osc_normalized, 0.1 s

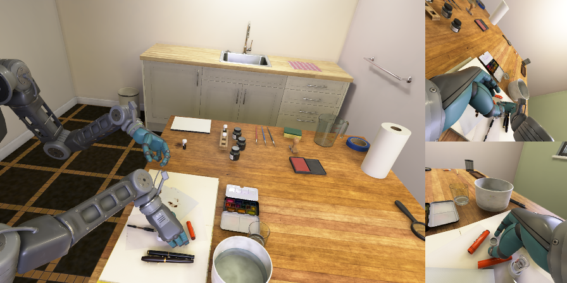R 640 -38 922, 34 25 -91, 58 -82 -1, 17, tips 15 24 125, 15 69 125, 7 44 74, -10 40 66. L 533 128 1082, 25 -93 -25, -85 -34 40, 31, tips 15 -24 125, 24 -70 126, 6 -70 126, -10 -40 67. Base. Camera 685 -546 1594, 3 85 -53, 100 2 8

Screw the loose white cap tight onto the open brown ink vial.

[0.001, 0.003, 0.000, 0.000, 0.000, 0.000, 0.69, -0.003, 0.019, 0.003, -0.002, -0.014, 0.000, 0.000, 0.000, 0.000, 0.000, 0.000, 0.000, 0.000, 0.000, 0.000, 0.000, 0.000, 0.000, 0.35, 0.000, 0.000, 0.000, 0.000, 0.000, 0.000, 0.000, 0.000, 0.000, 0.000, 0.000, 0.000, 0.000, 0.000, 0.000]
